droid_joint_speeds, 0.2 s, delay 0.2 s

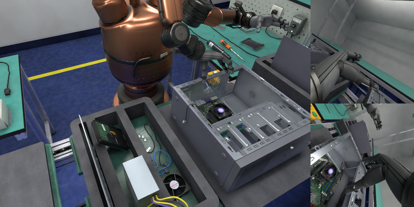R joints -37 62 -38 98 106 51 -162, 544 70 265, 38 18 -91, 6 97 22, 81, tips 12 -9 104, 18 87 105, 3 88 106, -11 88 102. L joints -17 103 -82 126 -152 107 -30, 480 360 356, 88 -48 -1, -46 -83 -31, 81, tips 13 10 103, 18 -89 104, 3 -89 105, -11 -90 102. Torso joints 266. Camera 996 -390 734, -63 31 -71, 44 90 1

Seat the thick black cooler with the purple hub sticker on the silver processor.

done
